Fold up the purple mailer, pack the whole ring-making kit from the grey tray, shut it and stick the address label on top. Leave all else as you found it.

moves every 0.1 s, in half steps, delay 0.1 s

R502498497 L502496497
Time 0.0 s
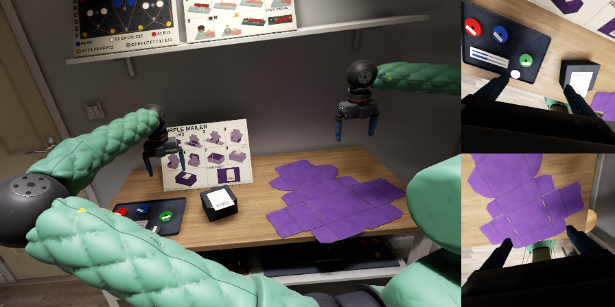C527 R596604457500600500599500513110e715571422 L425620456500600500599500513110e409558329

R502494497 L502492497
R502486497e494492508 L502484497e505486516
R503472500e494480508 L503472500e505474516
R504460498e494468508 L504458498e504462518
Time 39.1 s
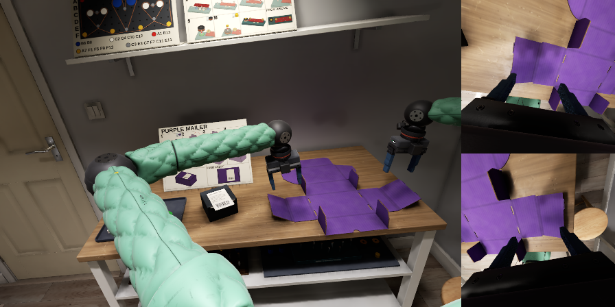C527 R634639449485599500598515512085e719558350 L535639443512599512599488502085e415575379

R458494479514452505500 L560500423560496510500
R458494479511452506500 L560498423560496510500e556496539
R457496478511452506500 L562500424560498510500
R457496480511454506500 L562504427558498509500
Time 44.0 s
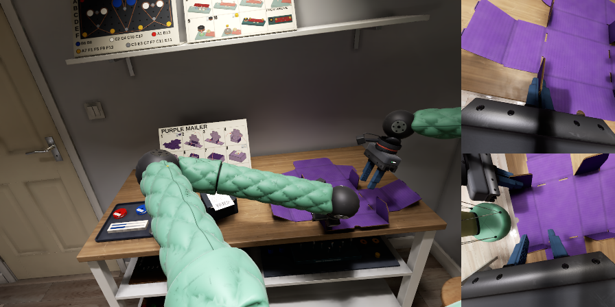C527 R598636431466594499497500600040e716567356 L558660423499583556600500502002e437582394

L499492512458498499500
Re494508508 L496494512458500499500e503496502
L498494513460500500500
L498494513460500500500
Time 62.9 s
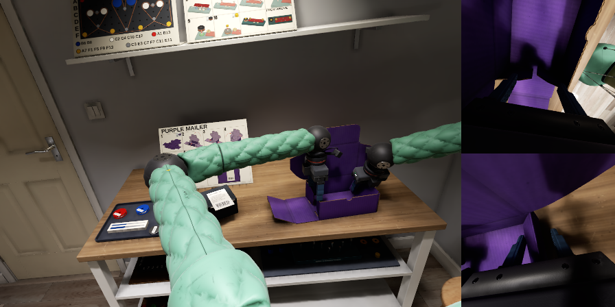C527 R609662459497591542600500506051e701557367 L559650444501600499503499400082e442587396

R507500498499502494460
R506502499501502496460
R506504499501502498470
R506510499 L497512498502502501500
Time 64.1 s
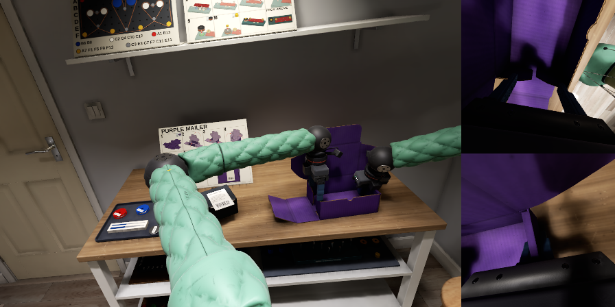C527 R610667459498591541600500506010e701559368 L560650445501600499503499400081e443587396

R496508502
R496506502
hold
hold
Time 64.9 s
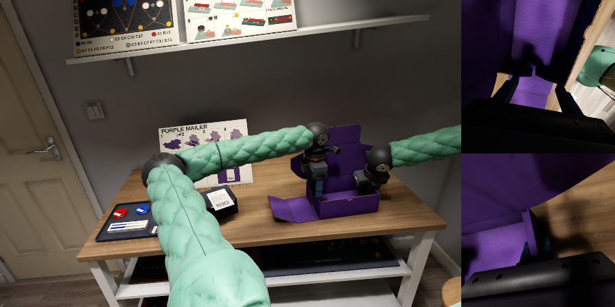C527 R610667459498592540600499506010e701559368 L556643444503600499511499401052e437585394

L439488484495448486470e438512466
L438492486496446485500e436516462
L440496487496446485500e437514460
L438494489496444485500
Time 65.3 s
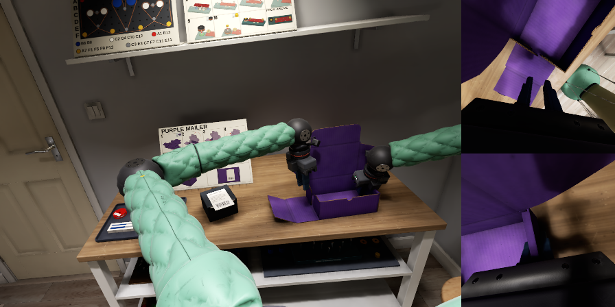C527 R610667459498592540600499506009e701558368 L544641441512599500547494412012e422586385

L441490488495446486500
L441492488495446486500
L440496490495446486500
L440498490496446485500
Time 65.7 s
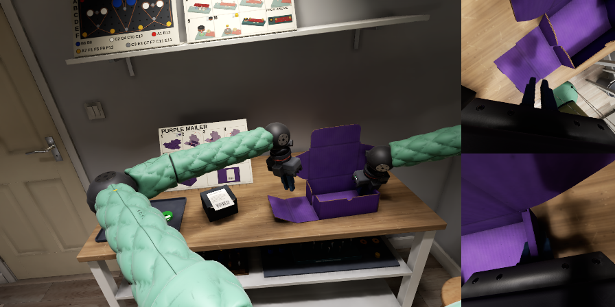C527 R610667459498592540600499506009e701559368 L533640439521598503573486434012e411587376

L439508492496444485500e445514446
L440520493495446486500e452514451
Re486510512 L446540499495450486500e461522456
L449564504497452488500e467532460
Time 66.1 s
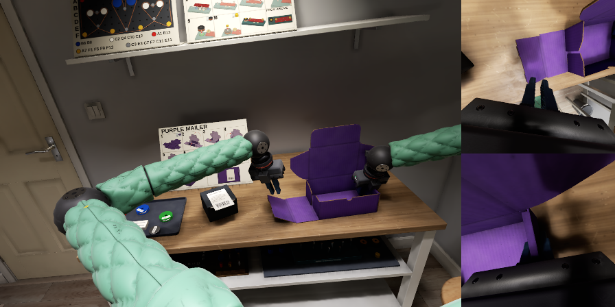C527 R610667459498592540600499506010e701559368 L519643438529595511593475472012e396591361

L457580510498458489500
R503506500 L470592510497468490500
L491574508499484482500
L509550504503500470500
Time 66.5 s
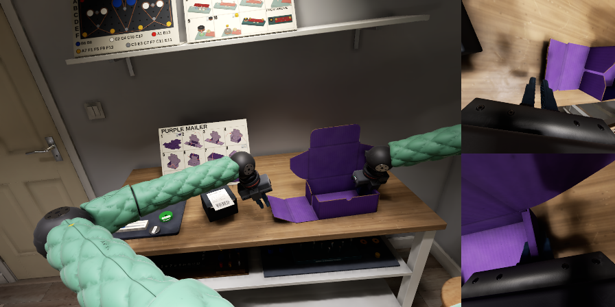C527 R609667459498592540600499506009e700558368 L511660440533593517594466498012e391598354

L526522505505506464500
L540502510506508462500
L545484514507508460500
L542472514508508463500e508522503
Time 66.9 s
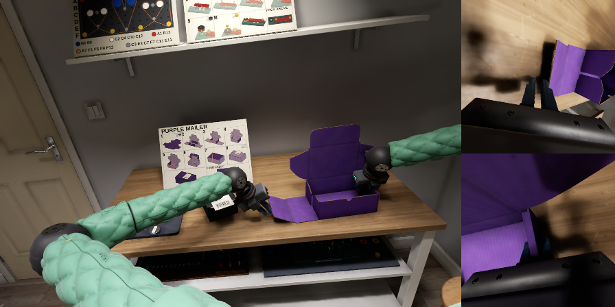C527 R609667459498592540600499506009e700558368 L517665442557580518582443494012e390605351

L541468516508506473500e513516512
L540474517506504482500
L539498514506502489500
R503506500507502498500 L536520512505500496500
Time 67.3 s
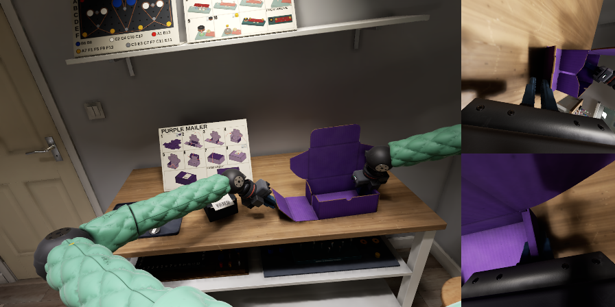C527 R609667459499592540600499506009e700558368 L525660446571568519570430488012e392608353

L530528510506500499500
L527518508506500502500
L525488504506500502500
L527460500504500501500
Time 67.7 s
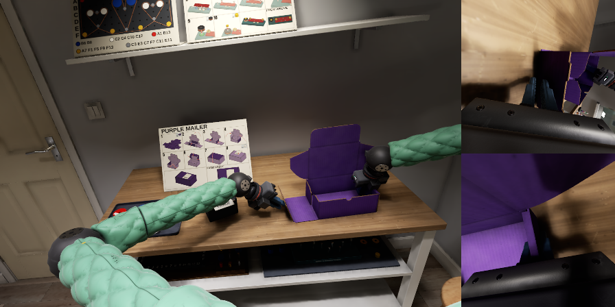C527 R610667459499592540600499505010e700558368 L529665448571567522570430485012e394610355

L533444502504500501500
L543442502504500501500
L550446503506500499500e530488537
L553456502504500501500
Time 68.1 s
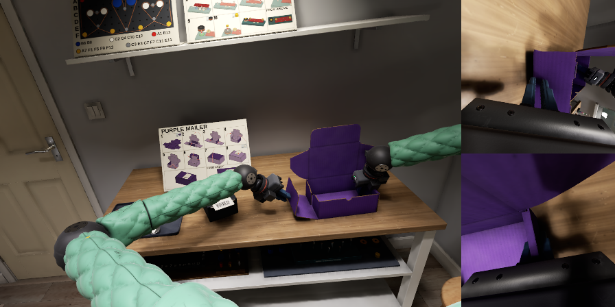C527 R610667459499592540600499505009e700558368 L537654449571566524570431483012e398607361

L558464503506500502500
L560470503505498504500
L539484502
hold
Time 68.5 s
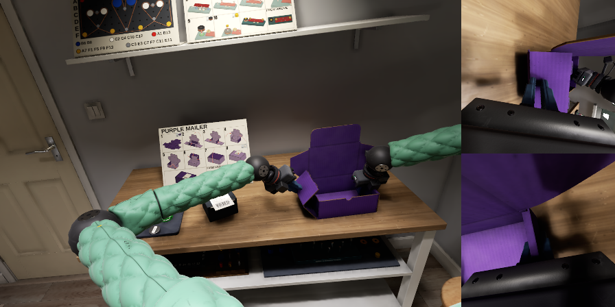C527 R610666459499592540600499505010e700558368 L548647450570566526571432481012e404605367

L503500500502500501500
L501500498
hold
L501498498
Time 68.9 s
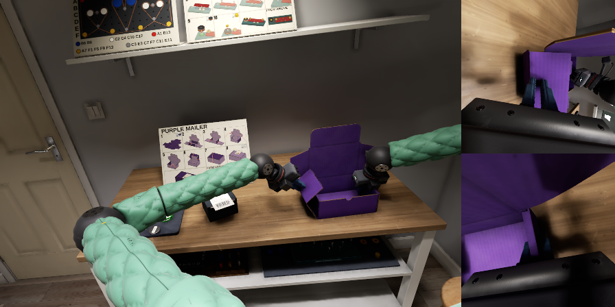C527 R610666459499592540600499505009e700558368 L548647450570566527571433481012e404605367

hold
hold
hold
hold
L501498498
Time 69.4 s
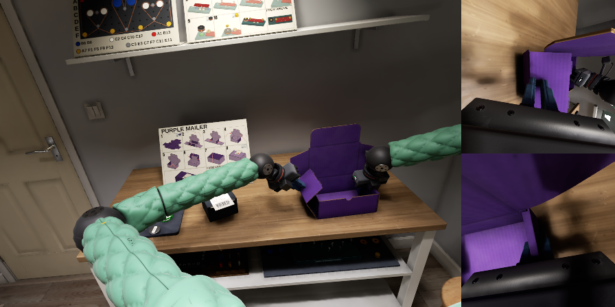C527 R610666459499592540600499505009e700558368 L548647450570566527571433481012e404605367

hold
hold
L502498497500500500538
hold
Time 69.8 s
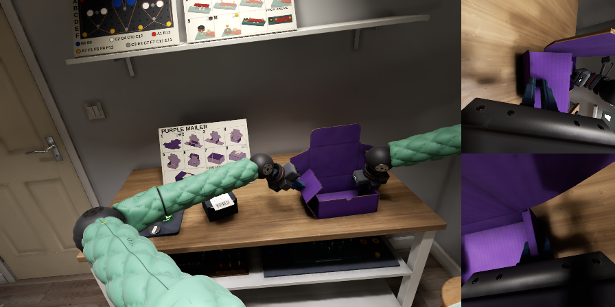C527 R610666459499592540600499505009e700558368 L548647450570566527571433481012e404605367

hold
hold
hold
L513498500502498504500
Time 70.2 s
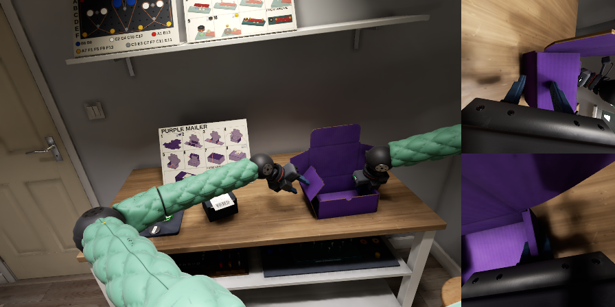C527 R610666459499592540600499505009e700558368 L548647450570566527571433481050e404605367

L529502502503496510500
L540504503504496515500
L545504504504494521500
L541504506504492525500
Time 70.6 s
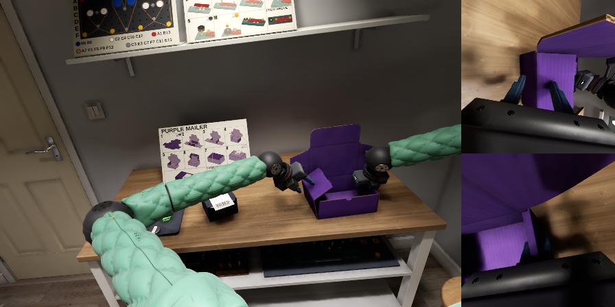C527 R610666459499592540600499505009e700558368 L555648451562572530578440482050e410604373

L534504508504490528500
L525506506503488530500e558474549
L524506505504486531500
L518510506504486531500
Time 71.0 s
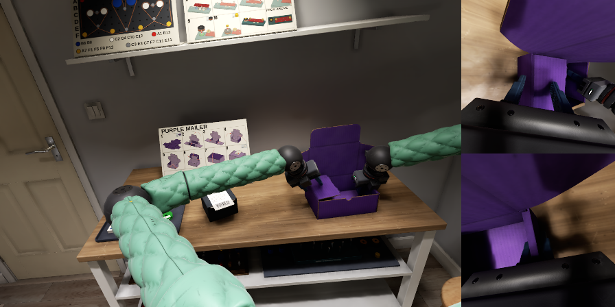C527 R610666459499592540600499505009e700558368 L561649452544582537590458487050e421598383

L511516506503486532500
L504520508503486532500
L501524508503486532500
L497532508503486530500
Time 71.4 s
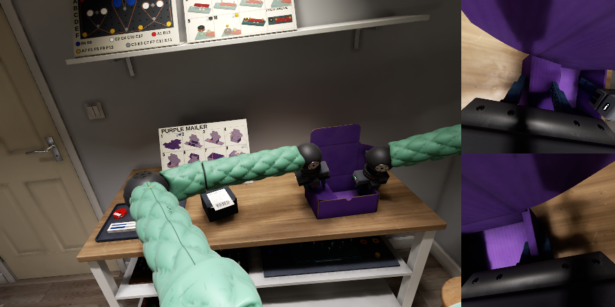C527 R610666459499592540600499505009e700558368 L562652454523588541597477495050e429595389

L492534507501488528500e556492529
L485536506499490524500
L480534507500490520500
L479526504499492514500
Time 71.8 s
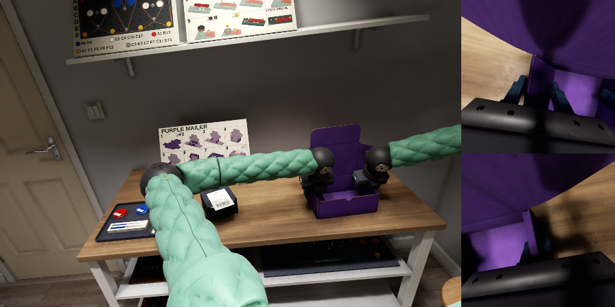C527 R610666459499592540600499505009e700558368 L560661456501590543600497504050e440593394

L489512502
hold
hold
L497498500500500500460
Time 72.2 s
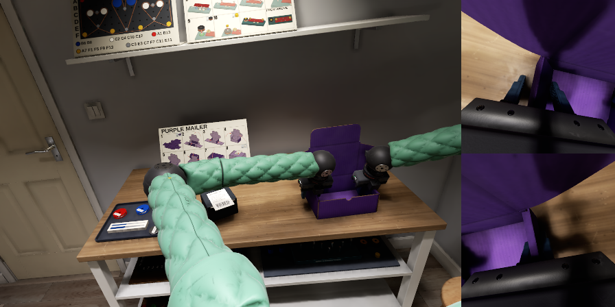C527 R610666459499592540600499505009e700558368 L559663456498591542600500505050e441593395

L494498498500500503460
L491498498501498506460
R503506500 L490500500500498503470
L494500498
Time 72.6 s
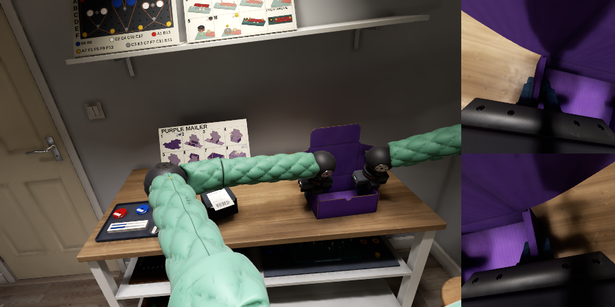C527 R610666459499592540600499505010e700558368 L558663456496591542600501506014e441593395

L498508499
L498518499
L500528500
L501540498e520518507
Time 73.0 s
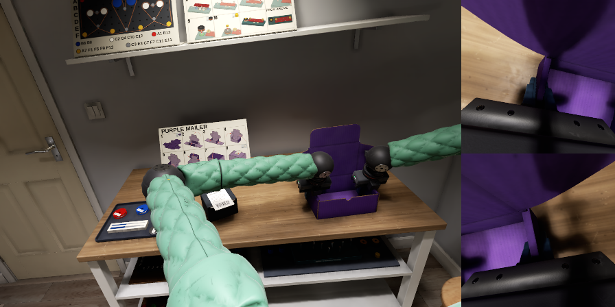C527 R609666459499592540600499505010e700558368 L557664456497590542600500506009e440595394

L501542498
L501544498
L503542500
L502534501503498502497
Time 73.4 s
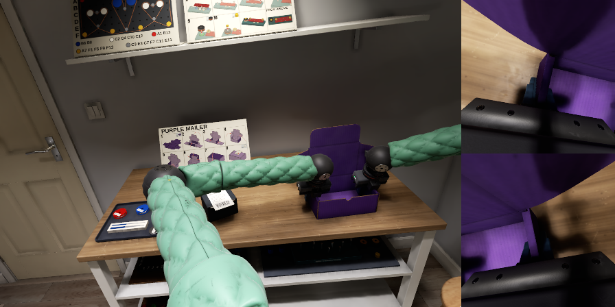C527 R609666459499592540600499505010e700558369 L557666456497591541600500506010e441595395

L502520501
L502508501
L502506501
L502504501
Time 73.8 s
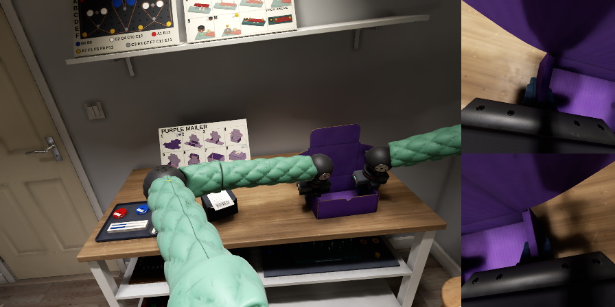C527 R609666459499592540600499505009e700558368 L557667456497591540600501506009e441595395

hold
hold
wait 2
R500498497500500500500 L500496497500500500500
hold
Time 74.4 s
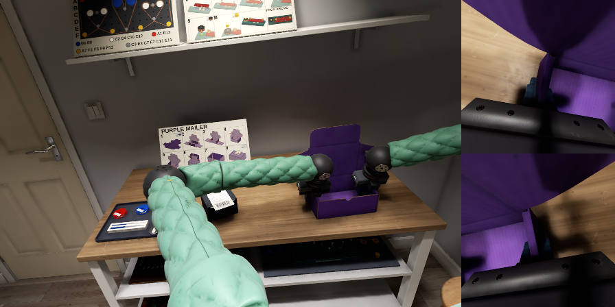C527 R609666459499592540600499505010e700558368 L557667456497592540600500505009e440595394

hold
hold
R500496497500500500500 L500496497500500500500
hold
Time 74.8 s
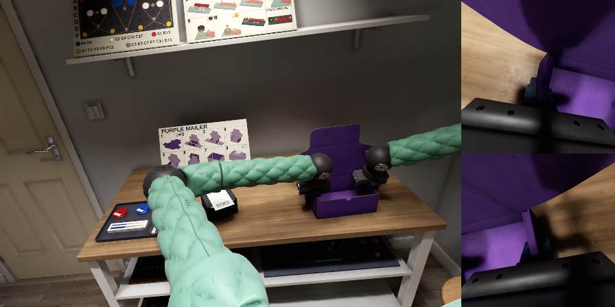C527 R609666459499592539600499505010e700558368 L557666456498592540600500505009e440595394

hold
hold
hold
R500496497501500498531 L500496497500500500540
L500498497500500500540
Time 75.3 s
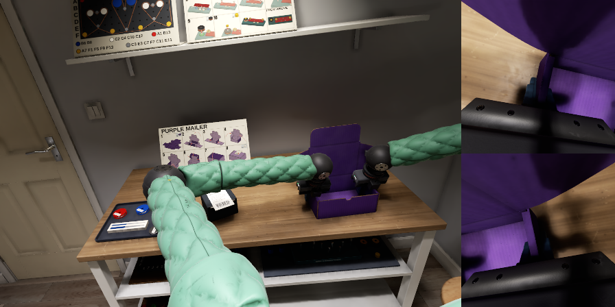C527 R609666459499592539600499505009e700558368 L557666456498592539600500505009e440595394

L500498497500500500540
L498500499500500500525
hold
hold
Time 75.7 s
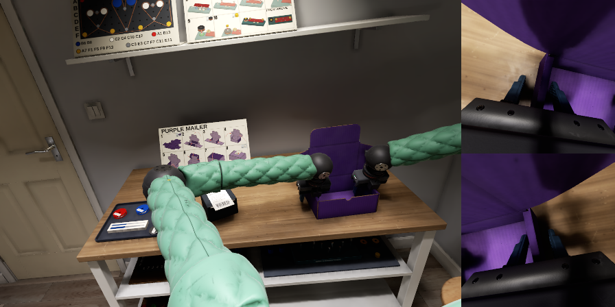C527 R609666459499592539600499505040e700558368 L557666456498592539600500505057e440595394

R500476490506500499500 L500474487506498502500
R500440473508500499500 L504428468508498503500
R500404457e518458473 L503388452e497450500
R500390450e520448467 L492374447500504503500e486442495
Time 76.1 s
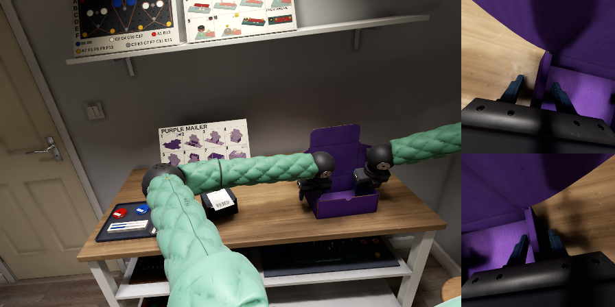C527 R610659456500591542600498505040e704552363 L557657452496591542600501506057e438589394

R515398456502490501500e532462457 L457402458498512503500e457456478
R538418469504472505500e560486437 L410448477494524505500e416478455
R562440481506458509500e579510422 L375486494491532506500e392492434
R576452489507452510500 L360496500490536507500
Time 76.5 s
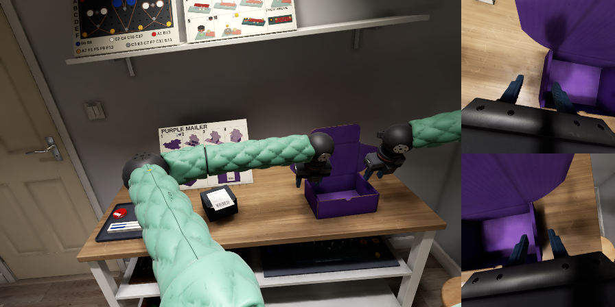C527 R613641448494590544599500514040e712546354 L549641445498591541600504497057e428582389

R578460489509450512500 L364496498491538508500
R580460487509448512500 L365494496491538508500
R563468490508458509500e534534458 L364494495491536508500e412496417
R531482496e516518482 L364496495491536508500e422494417
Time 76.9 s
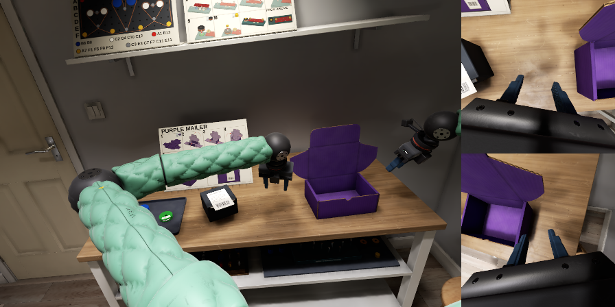C527 R632631446469585542585506552040e733554330 L516640444504594534594508466057e400581365

R504492498502494501500e498510506 L360496497491536508500e430498417
R496500499 L360498497490536507500e437502420
L360494497490536507500e443502422
L361494496491538508500e453506430
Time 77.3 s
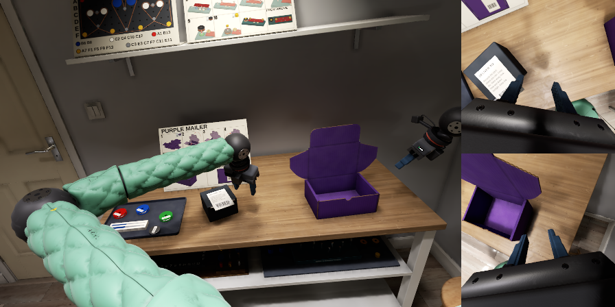C527 R634630446466584541582506556040e733555329 L491640444506596527583510445057e388580351

L364492495491538508500e461504436
L366496495491536508500e468504443
L364494495491536508500e471508446
R501496498 L362494497492538507500e478502453
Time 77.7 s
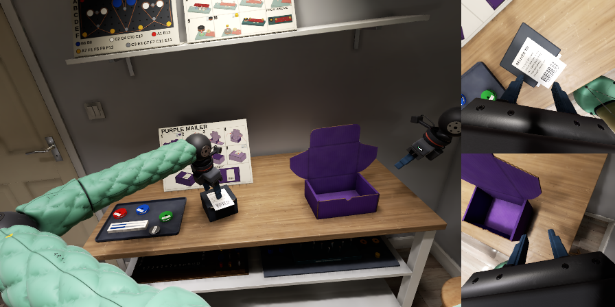C527 R634630445466585541583506556040e733555329 L462639443508598519565509424057e378581334

L364498495494536508500e483500462
L362502497493536510500
L365510496493534510500
L371520496492532507500
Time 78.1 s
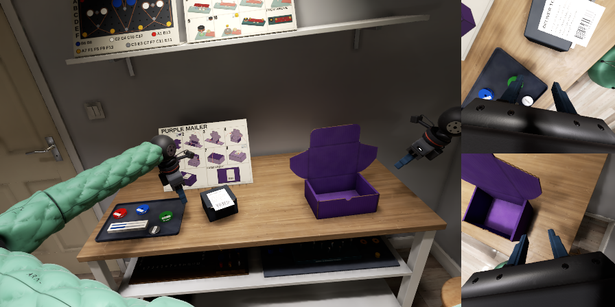C527 R633630446466585541583506556040e733554329 L432640442507599511542508409057e372581322

L375528496492528507500
L382534497495526506500
L388538496495524506500e498506499
L392540497495522506500e499504504
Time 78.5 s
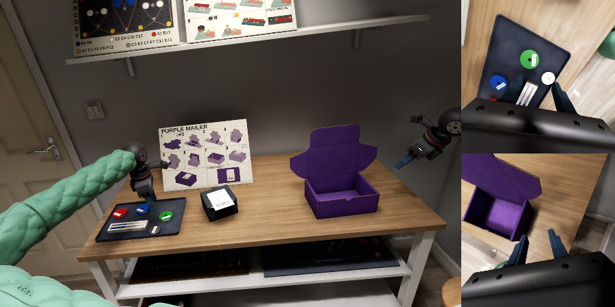C527 R633630446466585541583506556040e733554329 L403647442504600504519504402057e370584316

L392540497495522506500e502504511
L390542497495522506500e505508514
L417530498498516506500e505506516
L458514499500508503500
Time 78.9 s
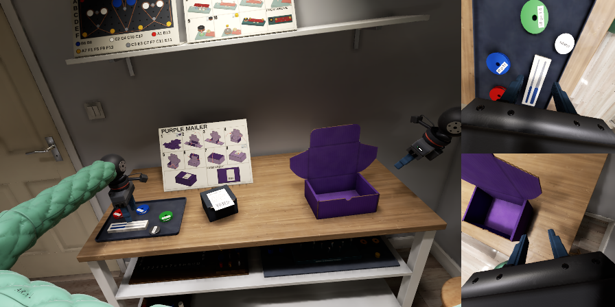C527 R633630446466585541583506556040e733555329 L380656441501600500503500400057e370584315

hold
hold
L502494497
hold
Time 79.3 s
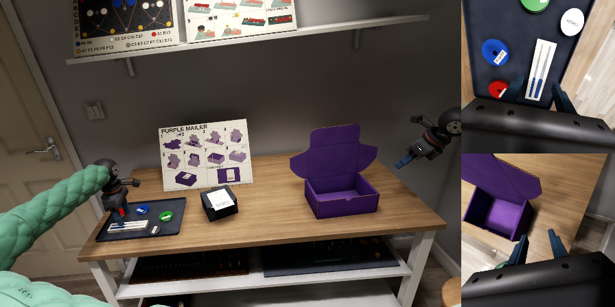C527 R633630446466585541583506556040e733555329 L377657441501600500501500400057e370585315

hold
R504498498 L506496499
hold
hold
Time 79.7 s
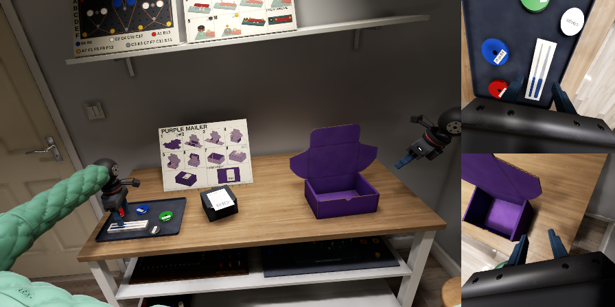C527 R633630446466585541583506556040e733555329 L377658441501600500501500400057e370585315

hold
R502498497
L501500498
L501524498
L501550498500502500500
